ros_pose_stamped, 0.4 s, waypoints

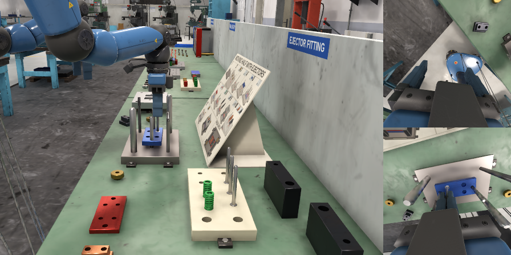R 511 -29 110, 0 0 -100, -57 -82 0, 7. L 417 335 182, 0 0 -100, 0 -100 0, 94. Base. Camera -37 -916 398, 58 76 -31, 80 -60 2
right_pose: {position: {x: 0.5111, y: -0.0289, z: 0.1098}, orientation: {x: -0.954, y: 0.298, z: 0.000, w: 0.000}}
right_gripper: {position: 0.0067}
left_pose: {position: {x: 0.4170, y: 0.3354, z: 0.1822}, orientation: {x: -1.000, y: 0.000, z: 0.000, w: 0.000}}
left_gripper: {position: 0.0940}
base: {forward: 0.0000, left: 0.0000, turn_left: 0.000}

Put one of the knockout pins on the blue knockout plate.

right_pose: {position: {x: 0.5113, y: -0.0290, z: 0.1078}, orientation: {x: -0.956, y: 0.292, z: 0.002, w: 0.000}}
right_gripper: {position: 0.0167}
left_pose: {position: {x: 0.4171, y: 0.3357, z: 0.1817}, orientation: {x: -1.000, y: 0.000, z: 0.000, w: 0.000}}
base: {forward: 0.0005, left: 0.0000, turn_left: 0.001}
